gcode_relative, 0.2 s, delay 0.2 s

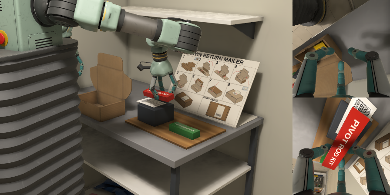R 502 -300 149, 15 -5 -99, 94 -31 16, 39, tips 0 -37 147, 19 12 144, -20 13 144. L 517 209 157, 7 -13 -99, 27 96 -10, 42, tips 0 29 147, 25 -15 147, -25 -14 147. Base. Camera -742 -944 592, 82 48 -31, 51 -86 1

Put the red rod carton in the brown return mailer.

T1 G91 G1 X-28.0 Y37.9 Z-3.1 A-0.2 B0.0 C0.3 S24.2
